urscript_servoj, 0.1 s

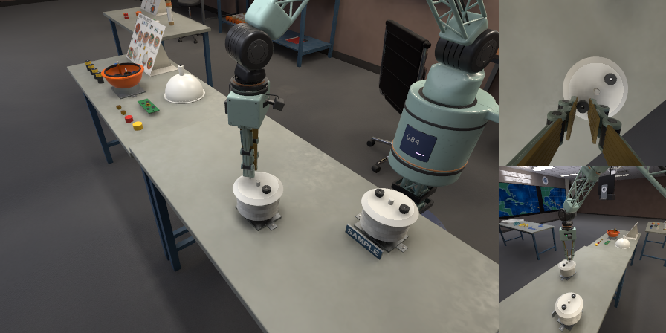R joints 8 43 94 0 43 -138, 850 -120 158, 0 0 -100, 77 64 0, 22. Torso joints 157. Camera 1276 478 729, -46 -64 -61, -81 58 -1
servoj([0.1454, 0.7495, 1.6425, 0.0018, 0.7512, -2.4097])
rq_move(223)
set_torso([0.157])

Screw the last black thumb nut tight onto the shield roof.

servoj([0.1455, 0.7565, 1.6460, 0.0024, 0.7389, -2.4097])
rq_move(231)
